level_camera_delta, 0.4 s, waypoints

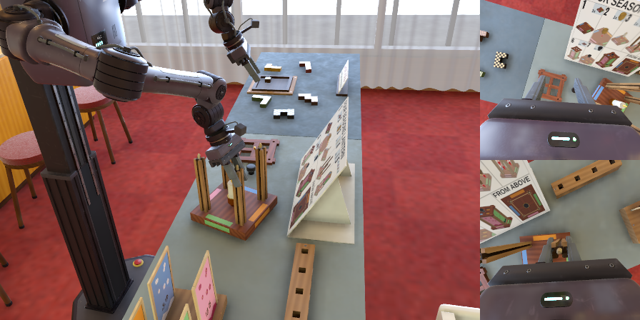R -41 704 1003, 36 91 -22, -53 0 -85, 23. L 23 560 1411, 50 87 -2, -3 0 -100, 58. Base. Camera 1694, -3 54 84, 100 6 0

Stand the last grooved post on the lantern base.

R500500500500500500522 L500499499 B500500500
